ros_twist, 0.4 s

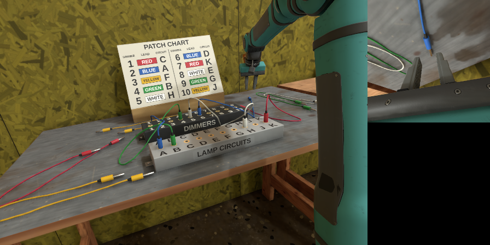R 697 -446 73, 26 -20 -94, 62 79 0, 28. Camera 4 355 312, 81 -46 -36, -53 -84 -11

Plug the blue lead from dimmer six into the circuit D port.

twist: {linear: {x: -0.001, y: 0.000, z: -0.053}, angular: {x: -0.41, y: -0.53, z: 0.01}}
gripper: {position: 0.028}
